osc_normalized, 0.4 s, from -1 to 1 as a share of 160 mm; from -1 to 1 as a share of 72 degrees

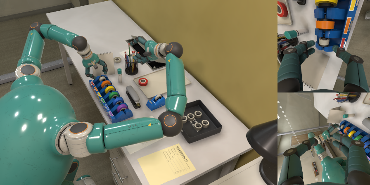R 542 -22 313, -10 91 -40, 2 -40 -92, 48, tips 0 -33 145, 12 32 147, -12 32 146. L 457 191 88, 32 -6 -94, -92 21 -33, 46, tips 0 32 146, 12 -31 147, -12 -32 146. Base. Camera -111 -808 985, 48 56 -68, 76 -65 0

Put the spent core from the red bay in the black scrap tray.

[0.000, 0.000, 0.000, 0.000, 0.000, 0.000, 0.24, 0.000, 0.000, 0.000, 0.000, 0.000, 0.000, 0.000, 0.000, 0.000, 0.057, -0.017, -0.179, -0.005, 0.005, -0.007, 0.27, 0.000, 0.000, 0.000, 0.000, 0.000, 0.000, 0.000, 0.000, 0.000, 0.000, 0.000, 0.000]
